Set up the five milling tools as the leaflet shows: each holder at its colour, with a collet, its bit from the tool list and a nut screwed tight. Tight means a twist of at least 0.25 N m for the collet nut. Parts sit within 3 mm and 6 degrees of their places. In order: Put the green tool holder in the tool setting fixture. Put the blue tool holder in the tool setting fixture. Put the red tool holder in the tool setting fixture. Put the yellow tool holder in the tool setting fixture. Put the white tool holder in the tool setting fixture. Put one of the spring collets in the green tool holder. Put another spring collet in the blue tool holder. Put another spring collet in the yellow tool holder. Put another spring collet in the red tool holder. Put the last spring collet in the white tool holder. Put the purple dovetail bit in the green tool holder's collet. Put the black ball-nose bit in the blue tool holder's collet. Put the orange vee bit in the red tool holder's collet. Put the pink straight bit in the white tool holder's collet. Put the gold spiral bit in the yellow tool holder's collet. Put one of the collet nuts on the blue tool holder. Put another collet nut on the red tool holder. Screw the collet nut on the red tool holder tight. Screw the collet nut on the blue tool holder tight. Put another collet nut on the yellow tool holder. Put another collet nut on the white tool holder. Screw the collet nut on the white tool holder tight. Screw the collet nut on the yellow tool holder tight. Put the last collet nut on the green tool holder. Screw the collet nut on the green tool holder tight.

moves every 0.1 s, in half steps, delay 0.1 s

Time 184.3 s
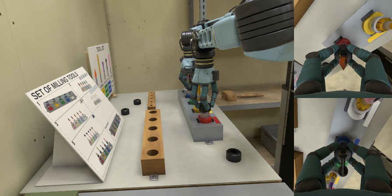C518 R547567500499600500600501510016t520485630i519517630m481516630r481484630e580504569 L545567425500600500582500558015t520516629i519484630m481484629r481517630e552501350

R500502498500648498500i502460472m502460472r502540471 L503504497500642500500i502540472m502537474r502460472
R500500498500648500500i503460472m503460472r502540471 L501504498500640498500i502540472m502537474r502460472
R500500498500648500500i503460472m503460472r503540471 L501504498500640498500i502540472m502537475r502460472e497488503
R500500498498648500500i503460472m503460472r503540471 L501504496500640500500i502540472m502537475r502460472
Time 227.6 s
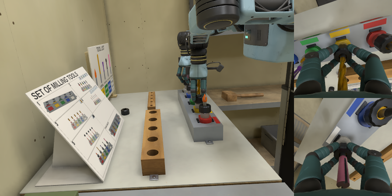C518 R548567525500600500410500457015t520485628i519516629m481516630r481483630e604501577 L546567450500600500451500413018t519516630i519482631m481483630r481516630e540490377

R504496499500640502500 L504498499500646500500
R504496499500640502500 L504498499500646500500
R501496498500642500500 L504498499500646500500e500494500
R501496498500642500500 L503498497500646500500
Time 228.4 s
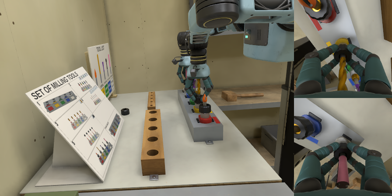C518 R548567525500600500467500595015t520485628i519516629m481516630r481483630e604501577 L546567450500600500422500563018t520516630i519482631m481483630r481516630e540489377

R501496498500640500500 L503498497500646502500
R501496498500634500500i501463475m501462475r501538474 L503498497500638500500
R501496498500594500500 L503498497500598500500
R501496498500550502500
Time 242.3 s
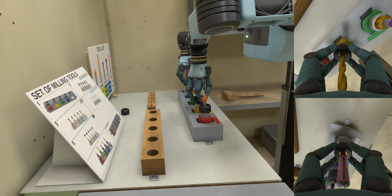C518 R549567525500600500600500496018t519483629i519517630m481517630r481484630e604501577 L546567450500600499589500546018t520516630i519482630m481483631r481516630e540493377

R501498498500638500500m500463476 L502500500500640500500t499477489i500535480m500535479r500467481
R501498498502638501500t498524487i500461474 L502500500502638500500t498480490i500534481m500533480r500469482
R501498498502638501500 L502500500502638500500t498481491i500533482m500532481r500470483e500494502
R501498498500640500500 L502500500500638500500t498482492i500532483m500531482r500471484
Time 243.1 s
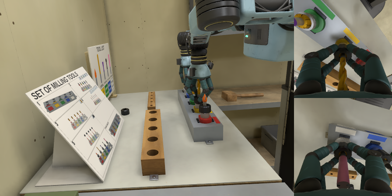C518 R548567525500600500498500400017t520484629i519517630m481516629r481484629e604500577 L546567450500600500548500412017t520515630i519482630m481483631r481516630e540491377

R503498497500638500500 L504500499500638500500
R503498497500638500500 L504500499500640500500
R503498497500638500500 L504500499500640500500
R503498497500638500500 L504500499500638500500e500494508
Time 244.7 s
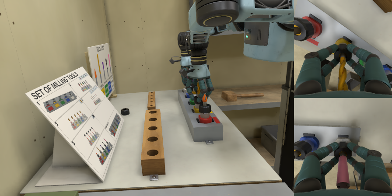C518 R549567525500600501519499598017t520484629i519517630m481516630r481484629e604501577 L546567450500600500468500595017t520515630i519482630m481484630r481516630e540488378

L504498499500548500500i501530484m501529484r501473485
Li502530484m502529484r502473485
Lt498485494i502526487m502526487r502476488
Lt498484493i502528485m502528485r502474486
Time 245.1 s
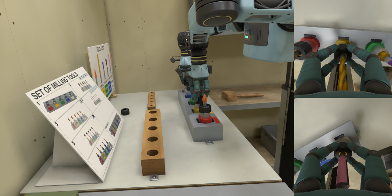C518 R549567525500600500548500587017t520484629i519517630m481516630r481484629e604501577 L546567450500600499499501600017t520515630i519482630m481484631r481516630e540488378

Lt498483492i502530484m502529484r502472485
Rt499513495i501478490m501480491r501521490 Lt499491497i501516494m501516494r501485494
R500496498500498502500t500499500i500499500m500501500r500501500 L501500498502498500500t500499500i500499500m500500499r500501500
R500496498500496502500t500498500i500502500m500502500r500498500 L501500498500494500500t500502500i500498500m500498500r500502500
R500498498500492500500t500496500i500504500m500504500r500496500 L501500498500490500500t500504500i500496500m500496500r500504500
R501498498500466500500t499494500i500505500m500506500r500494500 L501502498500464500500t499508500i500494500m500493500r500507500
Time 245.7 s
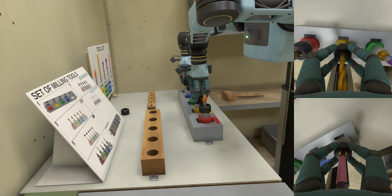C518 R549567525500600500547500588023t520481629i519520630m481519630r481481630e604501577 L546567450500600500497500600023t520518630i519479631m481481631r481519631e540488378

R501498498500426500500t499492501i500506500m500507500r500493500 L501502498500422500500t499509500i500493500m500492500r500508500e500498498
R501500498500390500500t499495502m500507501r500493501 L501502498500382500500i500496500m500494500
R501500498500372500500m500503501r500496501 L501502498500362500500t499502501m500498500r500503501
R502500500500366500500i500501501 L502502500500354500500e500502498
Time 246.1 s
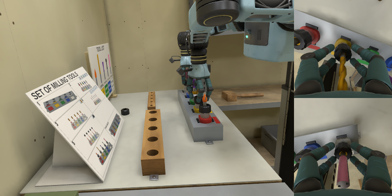C518 R548567525500600500504500600036t519474631i519526630m481526631r481474631e603501577 L546567450500600500452500588038t519527630i519473631m481473631r481526631e540489378

R502498500500364500500 L501502498500354500500
R502498500500362500500 L501502498500352500500
R501498498500362500500 L501502498500352500500
R501498498500362500500 L501502498500352500500e500504498
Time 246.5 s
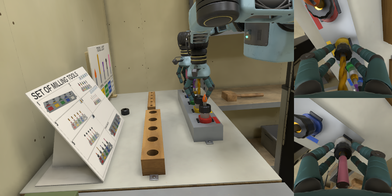C518 R548567525500600500430500571036t519474631i519526631m481527631r481473631e604501577 L546567451500600500402500521037t519526631i519473631m481473631r481527632e540489378

R501498498500364500500 L501502498500354500500
R501498498500364500500e496496499 L501502498500354500500
R501500498500364500500 L501502498500354500500
R501500498500364500500 L501502496500352500500
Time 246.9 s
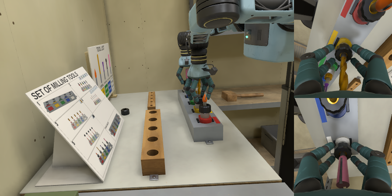C518 R548567525500600500401500487036t519474631i519526631m481527631r481473631e604501577 L546567451500600500428500431037t519526631i519473631m481473631r481527632e540490378

R501500498502364500500 L501502496500352500500e500504500
R502498500502362500500 L501502498500352500500
R502498500500362500500 L501502498500352500500
R501498498500362500500 L501502498500352500500e500504500
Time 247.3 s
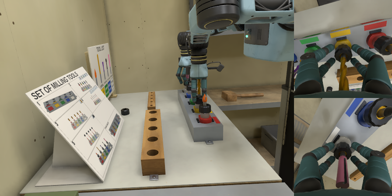C518 R548567525500600500434500425036t519474631i519526631m481527631r481473631e604500577 L546567450500600500496500400037t519526631i519473631m481473631r481527632e539491377

R501498498500364500500 L501502498500354500500
R501498498502364500500 L501502498500354502500
R501498498502364500500 L501502498500354502500
R501498498500364500500 L501502496500378502500e500504494
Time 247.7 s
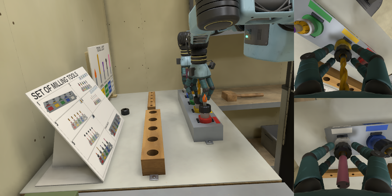C518 R548567525500600500520500402036t519474631i519526631m481527631r481473631e603501577 L546567451500600499580500440037t519526631i519473631m481473631r481527632e539492377

R501498498500364500500e498496500 L501502496502424500500
R501498498500388500500
R502498500500430500500
hold
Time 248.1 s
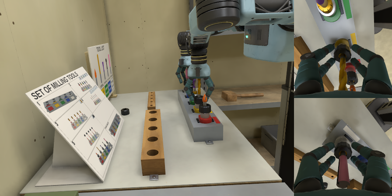C518 R548567525500600500575500433036t519474631i519526631m481527631r481473631e603500577 L546567451500600500595500468037t519526631i519473631m481473631r481527632e540491377

R504500499
hold
hold
hold
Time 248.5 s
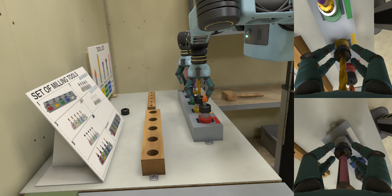C518 R549567525500600500579500439036t519474631i519526631m481527631r481473631e604500577 L546567451500600500595500469037t519526631i519473631m481473631r481527632e540491377

hold
R501498498502502500500t500506500i500494500m500495500r500510500 Lt500494500i500510500m500505500r500494500
R501498498502504500500 L501502498500502500500
R501498498500508500500t500506500i500494500m500495500r500505500 L501502498500506500500t500494500i500505500m500505500r500494500
R501498498500516500500t500505500i500494500m500495500r500500499 L501502498500516500500t500495500i500504500m500505500r500494500
R501500498500552500500t500501500i500499500m500495500r500499500 L501502496500554502500t500497499i500505498m500505499r500494498
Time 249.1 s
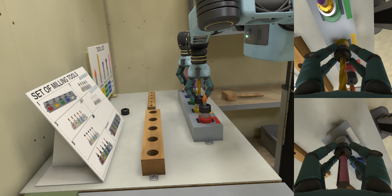C518 R548567525500600500577500437025t519480632i519521632m481522631r481479631e603500577 L546567451500600500594500466024t519520631i519480631m481478631r481522632e540491377

R501500498500590502500t500506498i500491497m500492498r500509497 L501502496500596502500t500489495i500520492m500519493r500480492
R501500498500620502500t500518492i500475488m500476489r500526489 L501502498500628500500t500481491i500531484m500530485r500469484
R501498498500630502500t500527486i500463477m500464478r500538478 L501502498498640500500t500480490i500533482m500532483r500468482e499494504
R501496498500632500500t500526487i500463477m500464478r500537478 L501500498498644500500t499479490i500534480m500534481r500465480
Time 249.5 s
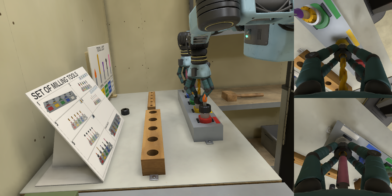C518 R549567525500600500535500406018t519483630i519517630m481518630r481483630e604501577 L546567450500600500562500421016t519515629i519484630m481482630r481518631e540491377

R501496498500634500500t499524488 L501500498500644500500t499479490i500535479r500464479
R501496498500634500500i500463477m500464478r500537477 L501500498500644500500m500534481
R501496498500634500500i500464478m500465479r500536478 L501500498500644500500m500533481e500496502
R501496498500634502500t498522489i500465479r500535479e498498500 L502500500500646500500
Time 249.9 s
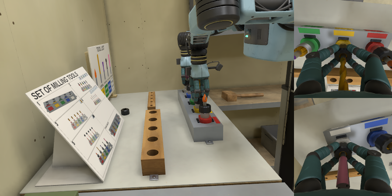C518 R549568525500600500457501410016t520485629i519517630m481517630r481483630e603501577 L546567450500600500481500402015t520515629i519484630m481483630r481518630e540491377

R501496498500634502500m500466480 L502500500500646500500
R501494498500634500500 L502500500500646500500t499480490i500533480m500532482r500465480
R501494498500634500500 L502500500500644500500
R501496498500634502500t498521490i500466480m500467481r500534480 L502500500500644500500e500494506
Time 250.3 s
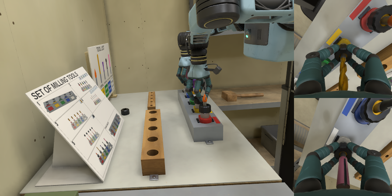C518 R548568525501600500403501478016t520485629i519517630m481517630r481483630e603501577 L546567450500600500408500461015t520515629i519484630m481483630r481518630e540490377

R501496498500634502500 L502500500500636500500
R501496498500632502500 L502500500500598502500
R502494500500626502500
R502494500500590502500
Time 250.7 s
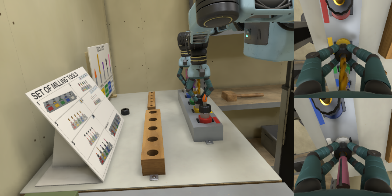C518 R548568525500600501415500553016t520485630i519517630m481517630r481483630e603501577 L546567450500600500403500523015t520515629i519484630m481483630r481518630e540489378

Rt499519491i501469483m501470483r501531483 L502500500500504500500
Rt499520491i501468482m501468482r501532482
Rt499521490i501467481m501467481r501533481 Lt498481491i501533480m501530483r501466480
R501496498500502500500i501466481r501533481
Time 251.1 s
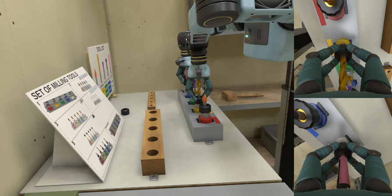C518 R548568525500600501427500569016t520484630i519517630m481517630r481484630e603501577 L546567450500600500403500524015t520515629i519484630m481483630r481518630e540489378

Ri501467481m501467481r501533481
hold
R501494498500528500500 L502500500500516500500
R501494498500574500500 L502500500500544500500
R502496500500590502500 L502500500500554500500
R502496500500568502500t498520491i501468482m501468482r501532482 L504500499500540500500i501533479m501531482r501466480
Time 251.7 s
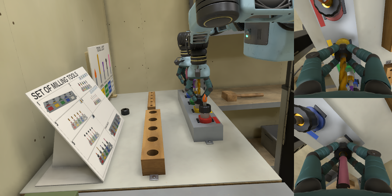C518 R548568525500600500451500587016t520484630i519516630m481517630r481484630e603501577 L546567450500600500409501541015t520515629i519484630m481483630r481518630e540489378

Li501534479m501531482r501466480
Li501533479m501530482r501465480
Li501533479m501530482r501466480
Ri501469483m501468482r501531483 Li501533479m501530483r501466480
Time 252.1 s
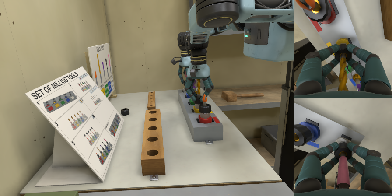C518 R548568525500600500462500593016t519484630i519516630m481518630r481484630e604501577 L546567450500600500412500548015t520515629i519484630m481484630r481518631e540489378

Rt499515494i501476489m501475488r501524489 Lt499486494i501526486m501523488r501473487
Rt500505498i500491497m500491497r500509497 L502500500500504500500t499495498i500510496m500508497r500490497
R502496500500508500500t500499500i500501500m500501500r500499500 Lt500501500i500499500m500499500r500501500
Rt500497500i500503500m500503500r500497500 L502500500500504500500t500503500i500497500m500497500r500503500
R501494498t500496500i500504500m500504500r500496500 L504498499t500505500i500496500m500496500r500505500
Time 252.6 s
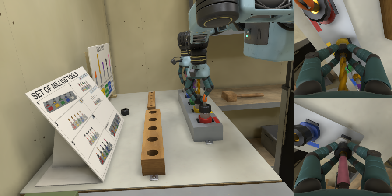C518 R548567525500600500464500593022t519481630i519519631m481520631r481481631e604501577 L546567450500600500413500549020t521517630i519481631m481481630r481521631e540489378

R501480498t499488500i500512500m500512500r500488500 L502486500t499513501i500487500m500488500r500512500
R501458498500500500500t499486500i500514500m500512500r500487500 L502464500500498502500t499515501i500485500m500486500r500510500
R500418498t499492500i500510500m500507500 L501426498t498511501i500490500m500491500r500506500e508460490
R498382500i500504500r500496500 L503392497t499503500i500497500e512448489
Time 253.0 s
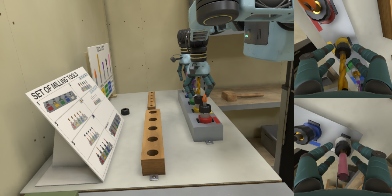C518 R548558525500600500465500594048t518468630i519532631m481531631r481468631e604499577 L546559450499600500413500549049t519532631i519468631m481469630r481531631e540486377

R491362504 L503376497t499499500e515442484
R481362507i500499500r500501500e474480496 L503380497e514450490
R468394512 L501406498500500498500e513458493
R453434518 L501436498e508474500
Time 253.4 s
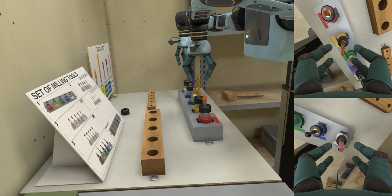C518 R545538527499600500465500594047t518469630i519532631m481531631r481468631e602496577 L546541450499600500413499549046t518531631i519469631m481469630r481531631e542477374

R438490526 L500466500
R427536531 L500484500
R426572533
R432588532
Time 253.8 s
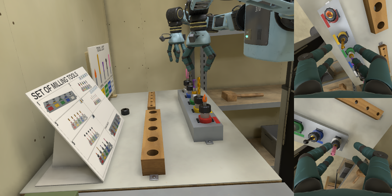C518 R532543533501600500465501594047t518469630i519531631m481531631r481469631e595498575 L546537451500600500413500549046t518531631i519469631m481469630r481531631e543475374

R452580522
R472560513
R489534505
hold
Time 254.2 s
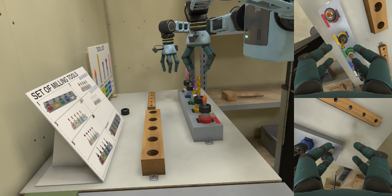C518 R527553535501600500464500593047t518469630i519531631m481531631r481469631e592502574 L546537451500600500413500549046t518531631i519469631m481469630r481531631e543475374

hold
hold
hold
B504497500
B514490502
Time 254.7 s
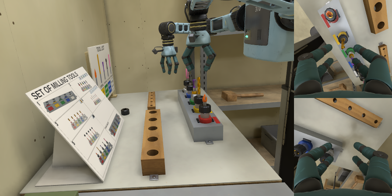C518 R526553535500600500464500593047t518469630i519531631m481531631r481469631e592502575 L546537451500600500413500549046t518531631i519469631m481469630r481531631e542475375

L500500500 B526481503
B535474504
B538472504
B534475503
